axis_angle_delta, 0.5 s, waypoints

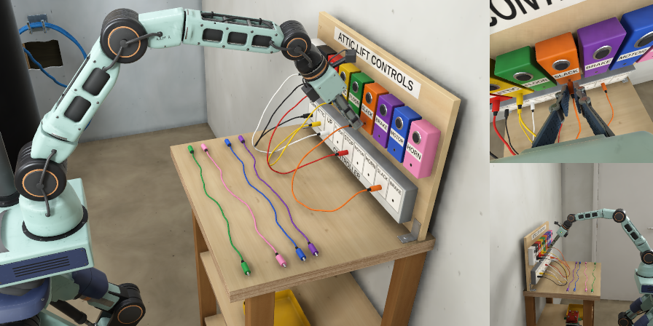R 765 -69 217, 61 -1 -79, -2 -100 -1, 13. Base. Camera 159 -1032 823, 27 79 -55, 95 -32 0

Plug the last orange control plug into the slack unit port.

position: 2.3 -0.1 -0.1; rotation: -0.09 -0.75 0.66 2.6; gripper: 0.0
base: 0.0 0.0 0.0
